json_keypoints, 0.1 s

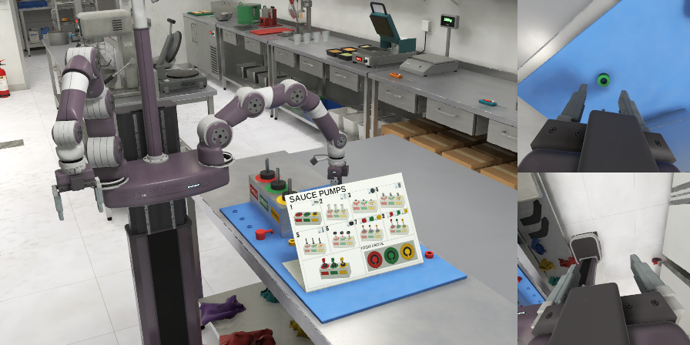R 359 -310 346, 0 0 -100, 0 -100 0, 94. L 69 669 75, -1 0 -100, 73 -68 0, 59. Base. Camera 1901 -416 1023, -86 36 -37, 40 92 -4
{"right": {"points": [359.5, -310.1, 465.5, 359.3, -253.1, 345.5, 359.3, -367.1, 345.5]}, "left": {"points": [69.3, 669.5, 194.8, 97.8, 642.2, 74.8, 39.6, 696.2, 74.9]}, "base": [0.0, 0.0, 0.000]}

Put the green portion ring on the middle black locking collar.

{"right": {"points": [359.1, -310.6, 465.4, 359.0, -253.6, 345.4, 359.0, -367.6, 345.4]}, "left": {"points": [72.5, 677.0, 185.7, 103.1, 652.7, 65.5, 41.2, 702.4, 65.9]}}
